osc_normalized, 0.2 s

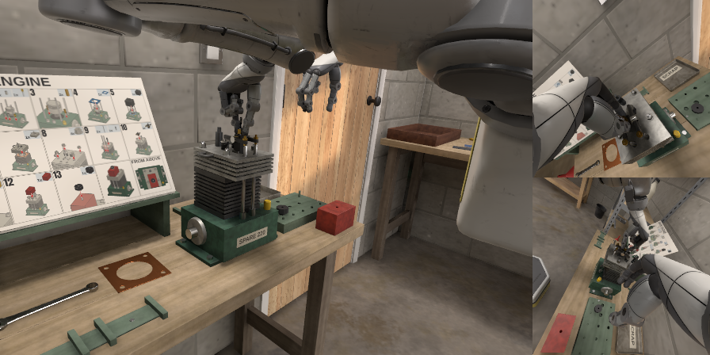R 572 -267 340, 0 1 -100, 27 96 1, 61, tips 12 12 134, 25 90 136, 7 90 136, -11 44 72. L 614 -27 295, -1 -1 -100, -100 3 1, 2, tips 16 -37 134, 17 -63 135, 7 -48 71, -11 -45 61. Base. Camera 43 511 422, 64 -71 -29, -73 -68 6

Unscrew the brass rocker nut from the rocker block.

[0.000, 0.000, 0.000, 0.000, 0.000, 0.000, -0.19, 0.000, 0.000, 0.000, 0.000, 0.000, 0.000, 0.000, 0.000, 0.000, 0.000, 0.000, 0.000, 0.004, 0.003, -0.001, 0.004, 0.004, -0.429, 0.94, 0.000, 0.014, 0.001, 0.000, -0.017, 0.005, 0.000, 0.000, 0.000, 0.000, 0.000, 0.000, 0.000, 0.000, 0.000]
